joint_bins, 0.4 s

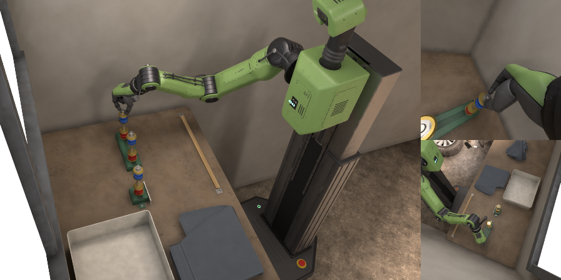R joints 29 31 94 -100 48, 558 -435 981, 1 -1 -100, 53 -85 1, 10, tips 16 29 125, 15 63 126, 7 45 70, -10 42 62. Torso joints 741. Base. Camera 972 683 2109, -41 -55 -73, -86 50 11

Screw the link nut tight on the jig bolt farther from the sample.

128 128 128 128 128 4 118 135 128 139 122 128 128 128 128 128 128 128 128 128 128 128
